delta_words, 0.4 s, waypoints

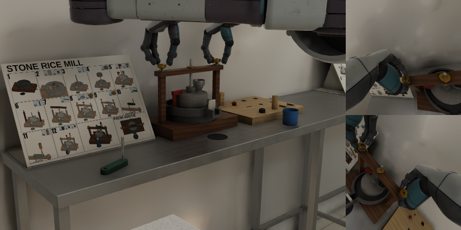R 161 179 1543, 1 100 1, -86 0 51, 30, tips 21 32 153, 34 83 155, 9 83 155. L -34 163 1385, 0 100 1, 88 0 -48, 30, tips 21 -33 153, 33 -83 155, 9 -83 154. Base. Camera 419, 0 25 97, 100 0 0

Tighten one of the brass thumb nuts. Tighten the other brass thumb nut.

R left 1 up 1 away 1 ccw 30 tipleft 1 close 1t501501500i500501500m500500500 L down 7 away 1 ccw 24 tipleft 1 close 1t500500500m500500500 B500500500
